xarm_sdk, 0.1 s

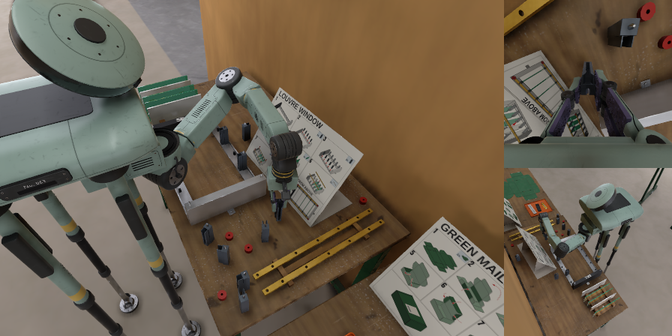R 519 -221 90, 0 0 -100, -92 40 0, 21. Base. Camera 167 -706 871, 32 61 -72, 89 -46 0
arm.set_servo_cartesian([518.7, -220.8, 89.6, 179.8, 0.1, -113.3])
arm.set_gripper_position(148)
base.move(0.0, 0.0, 0.0)

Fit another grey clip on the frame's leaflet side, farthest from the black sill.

arm.set_servo_cartesian([518.7, -190.3, 131.6, 179.8, 0.1, -124.8])
arm.set_gripper_position(1)
base.move(-0.1, 0.1, 0.0)
